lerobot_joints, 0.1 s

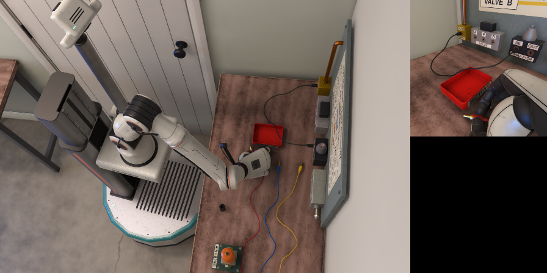R joints 11 21 121 53 57 -98, 544 110 3, -25 45 -86, 87 49 0, 0, tips 25 51 155, 26 80 157, 9 62 105, -14 57 94, -30 56 84. Torso joints 458. Base. Camera 727 -517 1739, -21 34 -92, 95 29 -11
{"j1.pos": 11.0, "j2.pos": 20.9, "j3.pos": 120.7, "j4.pos": 53.5, "j5.pos": 57.0, "j6.pos": -97.6, "grip.pos": 0, "thumb_x.pos": 24.6, "thumb_y.pos": 51.2, "thumb_z.pos": 155.4, "index_x.pos": 25.9, "index_y.pos": 79.7, "index_z.pos": 157.4, "middle_x.pos": 9.1, "middle_y.pos": 61.6, "middle_z.pos": 105.1, "ring_x.pos": -14.1, "ring_y.pos": 57.0, "ring_z.pos": 93.6, "little_x.pos": -30.0, "little_y.pos": 55.5, "little_z.pos": 84.3, "t1.pos": 458.3, "forward.pos": 0.0, "left.pos": 0.0, "turn_left.pos": 0.0}

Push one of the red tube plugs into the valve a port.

{"j1.pos": 11.1, "j2.pos": 20.6, "j3.pos": 121.0, "j4.pos": 53.9, "j5.pos": 57.0, "j6.pos": -98.2, "grip.pos": 0, "thumb_x.pos": 27.1, "thumb_y.pos": 69.3, "thumb_z.pos": 144.9, "index_x.pos": 29.8, "index_y.pos": 61.2, "index_z.pos": 145.9, "middle_x.pos": 9.1, "middle_y.pos": 61.6, "middle_z.pos": 101.1, "ring_x.pos": -14.1, "ring_y.pos": 57.5, "ring_z.pos": 89.7, "little_x.pos": -29.5, "little_y.pos": 56.0, "little_z.pos": 80.9, "t1.pos": 458.4, "forward.pos": -0.1, "left.pos": -0.1, "turn_left.pos": 0.0}
